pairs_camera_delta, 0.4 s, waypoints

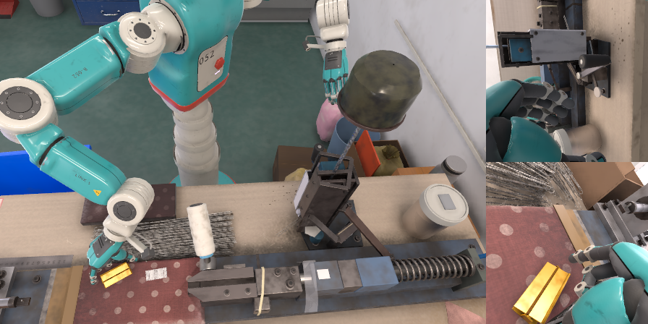R -235 197 582, 3 67 74, -84 42 -34, 47, tips 10 -8 81, 10 70 81, 4 29 49, -7 27 41, -15 27 37. L 206 -151 701, 41 64 64, 35 -77 54, 41, tips 10 -5 82, 14 -56 82, 3 -56 83, -8 -56 80, -18 -57 72. Camera 668, 6 -56 -83

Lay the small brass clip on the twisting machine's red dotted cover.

R: position x=+0 y=-65 z=-27 rotation rx=+0.0 ry=+0.0 rz=+0.0 grip=-1 thumb thumb_x=+0 thumb_y=+1 thumb_z=+0 index index_x=+0 index_y=-1 index_z=+0 middle middle_x=+0 middle_y=+0 middle_z=+0 ring ring_x=+0 ring_y=+0 ring_z=+1 little little_x=+0 little_y=+0 little_z=+1 | L: position x=+0 y=+0 z=+0 grip=-1 thumb thumb_x=+0 thumb_y=+0 thumb_z=+0 index index_x=+0 index_y=+0 index_z=+0 middle middle_x=+0 middle_y=+0 middle_z=+0 little little_x=-1 little_y=+0 little_z=+0
